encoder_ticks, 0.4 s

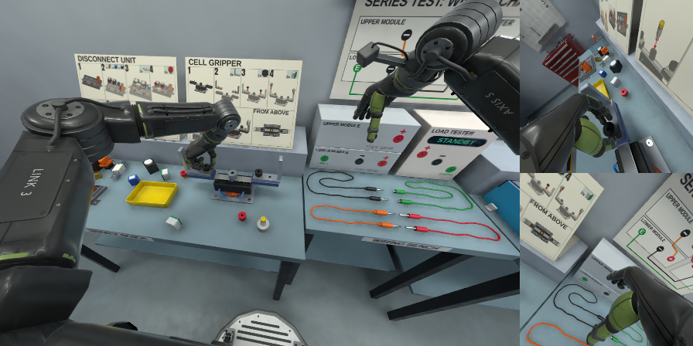R joints 97 41 -64 94 -112 96 -133, 555 -200 303, 0 0 -100, 100 0 0, 96, tips 15 -12 123, 21 106 124, 4 106 125, -13 107 122, -28 104 102. L joints 103 31 -111 82 82 -108 143, 530 271 121, 0 0 -100, 11 -99 0, 27, tips 14 -25 124, 23 -67 126, 6 -67 125, -10 -40 66, -22 -39 59. Torso joints 409. Base. Camera 105 12 531, 71 10 -70, 15 -99 0
3146,2515,1315,3116,771,3135,530,96,15,-12,123,21,106,124,4,106,125,-13,107,122,-28,104,102,3225,2398,782,2982,2982,821,3676,27,14,-25,124,23,-67,126,6,-67,125,-10,-40,66,-22,-39,59,409,0,0,2048

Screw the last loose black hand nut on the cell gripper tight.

3147,2515,1315,3117,771,3136,530,96,15,-12,123,21,106,124,4,106,125,-13,107,122,-28,104,102,3254,2334,700,2858,3134,811,3798,3,17,-45,119,22,-56,123,6,-57,122,-10,-40,64,-21,-39,57,408,0,0,2048
